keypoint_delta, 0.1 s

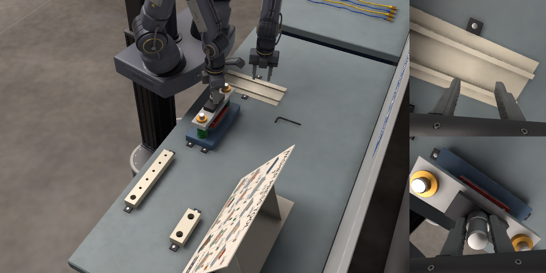R 32 1019 1129, 0 100 0, 19 0 -98, 33. L 226 1093 1330, -1 100 0, 98 1 -18, 48. Base. Camera 1165, 0 74 68, 100 0 0

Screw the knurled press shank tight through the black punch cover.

R500500500497499514502499487 L500500500 B500500500
